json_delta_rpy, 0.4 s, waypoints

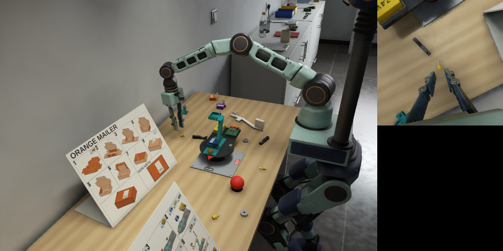R 640 69 62, -14 3 -99, 27 96 -1, 29. Base. Camera -34 1289 865, 39 -77 -50, -90 -43 -4

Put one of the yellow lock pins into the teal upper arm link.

{"arm": {"position": {"x": -6.3, "y": 3.0, "z": -41.7}, "rotation": {"roll": 0.6, "pitch": -0.3, "yaw": -1.0}}}
